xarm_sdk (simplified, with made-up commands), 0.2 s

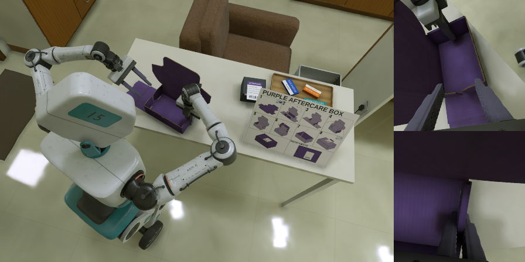R 476 -114 20, 0 0 -100, 6 -100 0, 9. L 428 122 144, 23 -56 -80, -96 1 -29, 60. Base. Camera -35 -457 1165, 38 22 -90, 59 -81 5
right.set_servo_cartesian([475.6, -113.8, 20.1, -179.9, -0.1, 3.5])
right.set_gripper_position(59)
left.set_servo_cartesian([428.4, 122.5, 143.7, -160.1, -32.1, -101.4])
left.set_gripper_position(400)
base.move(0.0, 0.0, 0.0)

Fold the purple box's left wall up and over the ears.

right.set_servo_cartesian([475.6, -113.8, 23.8, -179.8, -0.1, 3.5])
right.set_gripper_position(0)
left.set_servo_cartesian([423.6, 166.2, 136.0, -160.1, -25.0, -115.1])
base.move(0.2, 0.0, 0.0)
